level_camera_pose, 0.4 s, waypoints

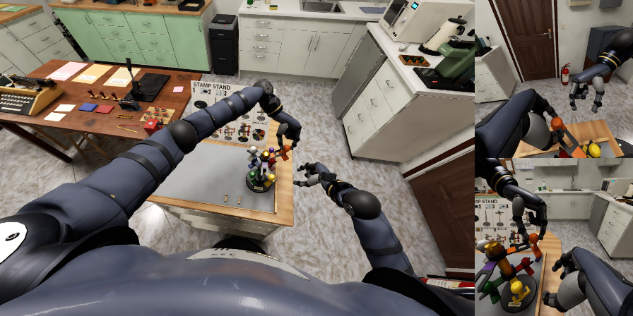R 228 531 263, -54 80 26, 42 -1 91, 26, tips 15 19 124, 15 76 126, 6 44 74, -10 40 66, -21 40 59. L 191 483 363, 1 85 -53, -100 0 -2, 12, tips 15 -27 124, 15 -63 126, 7 -44 65, -10 -41 58, -21 -41 53. Base. Head 8 57. Camera 716, 0 84 54, 100 0 0
R557633316446580526542499591026t500500500i500500500m500500500r500500500l500500500 L548621341501585447400500498012t500500500i500500500m500500500r500500500l500500500 B500500500 E500500

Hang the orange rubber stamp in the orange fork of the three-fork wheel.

Rt500499500l499500499 L542621338502585447400501499000t500491498i501509498l501500500
